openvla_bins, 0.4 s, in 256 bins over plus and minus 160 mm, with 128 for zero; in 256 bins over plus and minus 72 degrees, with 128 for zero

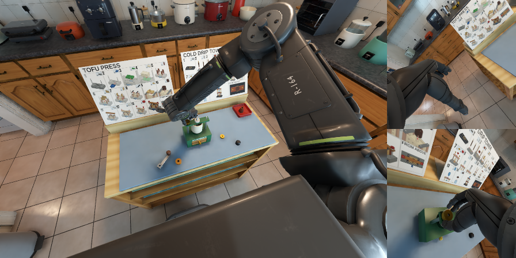R -31 -41 634, 0 59 81, 40 -74 53, 28, tips 12 18 104, 20 59 105, 5 60 105, -9 36 47, -18 35 43. L -545 125 252, 0 58 81, 29 78 -56, 81, tips 13 10 103, 18 -89 104, 3 -89 105, -11 -90 102, -24 -88 86. Base. Head -17 54. Camera 1465, 0 -58 -81

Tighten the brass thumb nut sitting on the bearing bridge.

127 128 128 128 81 61 91 128 128 128 128 128 128 128 128 128 128 127 130 129 126 130 128 128 128 128 128 128 255 128 128 128 128 128 128 128 128 128 128 128 128 128 128 128 128 128 128 128 128
